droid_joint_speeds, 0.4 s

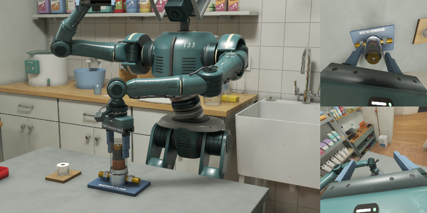R joints 98 56 -36 121 -92 82 36, 410 -171 585, 77 52 -36, 56 -83 -1, 110. L joints 79 4 -84 61 -102 89 -143, 536 -9 120, -1 0 -100, -34 -94 0, 66. Torso joints 442. Base. Camera 1613 687 528, -87 -44 -20, -45 89 0

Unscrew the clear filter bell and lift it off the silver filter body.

[0.00, 0.00, 0.00, 0.00, 0.00, 0.00, 0.00, 0.00, 0.00, 0.00, 0.00, 0.00, 0.00, 0.00, -0.01, 0.76, 0.000, 0.000, 0.000, 0.000]
